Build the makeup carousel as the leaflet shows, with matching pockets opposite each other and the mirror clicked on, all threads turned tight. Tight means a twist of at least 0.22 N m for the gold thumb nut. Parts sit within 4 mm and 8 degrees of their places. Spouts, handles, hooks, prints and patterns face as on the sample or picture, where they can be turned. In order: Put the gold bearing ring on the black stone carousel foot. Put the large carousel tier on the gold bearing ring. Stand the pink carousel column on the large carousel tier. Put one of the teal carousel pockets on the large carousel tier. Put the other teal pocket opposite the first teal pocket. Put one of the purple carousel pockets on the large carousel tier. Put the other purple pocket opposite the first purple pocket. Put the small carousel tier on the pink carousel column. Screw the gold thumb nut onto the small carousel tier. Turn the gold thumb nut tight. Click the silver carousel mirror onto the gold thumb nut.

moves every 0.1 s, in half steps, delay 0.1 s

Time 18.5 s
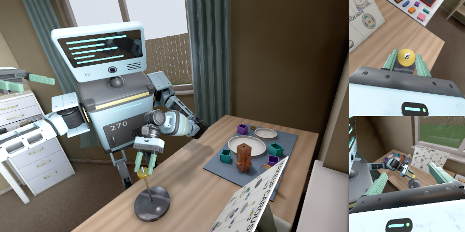C524 R396514364594535502505494400110e316566353 L457606359476569432405499532046e516611443

L500566500
L500576500
L498584501
L500584500
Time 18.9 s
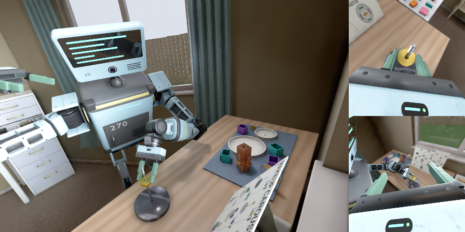C524 R396514364594535502505494400110e316566353 L457621359476569432405499532046e515618450

L500584500
L500580500
L498564501
L500544500
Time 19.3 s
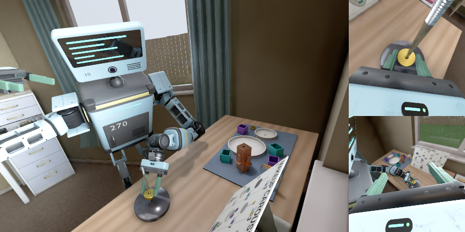C524 R396514364594535502505494400110e316566353 L457639359476570432405499532046e512624457

L500522500
L500508500
hold
hold
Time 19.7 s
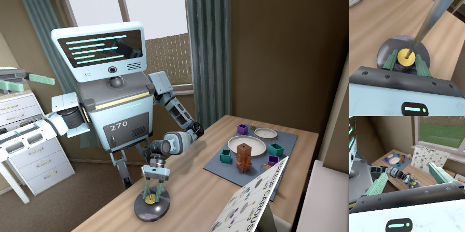C524 R396514364594535502505494400110e316566353 L457643359476569432405499532046e512625458

L500500500500500500517
hold
hold
hold
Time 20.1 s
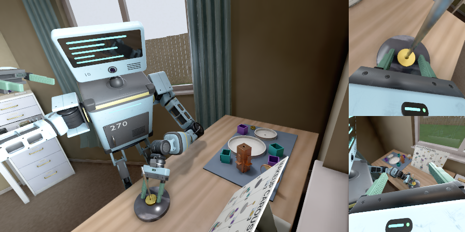C524 R396514364594535502505494400110e316566353 L457643359476569432405499532063e512625458

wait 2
L506484515
R498500501 L512468531
L519454548500498500500
L530448559502496499500
